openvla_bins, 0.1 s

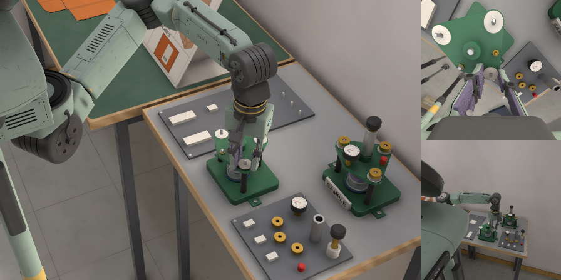R 74 41 1247, -1 72 69, 92 28 -27, 28. Base. Camera 1005, 1 -72 -69

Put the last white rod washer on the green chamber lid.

128 128 128 128 128 128 84 128 128 128
